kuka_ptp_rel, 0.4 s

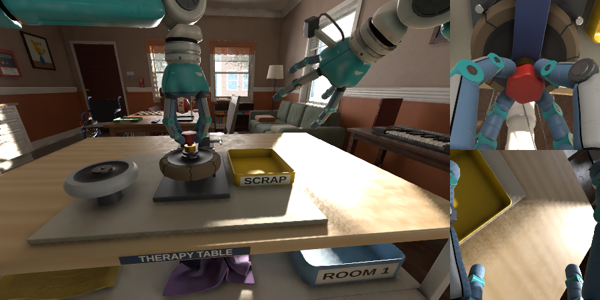R joints 43 51 -22 121 -137 80 -53, 548 -241 215, 77 23 -60, 28 -96 0, 126, tips 0 -73 123, 72 0 123, 0 72 123, -72 0 123. L joints 88 20 -64 70 -95 97 25, 501 18 143, -1 0 -100, 76 -65 -1, 27, tips 0 20 123, 20 0 122, 0 -21 123, -21 0 123. Torso joints 460. Camera 169 -12 233, 93 -12 -35, -13 -99 0

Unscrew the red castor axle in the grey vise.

R: PTP_REL {A1 -0.08, A2 0.02, A3 0.01, A4 -0.02, A5 -0.01, A6 -0.08, A7 -0.03}
L: PTP_REL {A1 -1.08, A2 -0.76, A3 2.06, A4 -0.28, A5 -1.84, A6 1.39, A7 50.09}
L: GRIP(12.6)
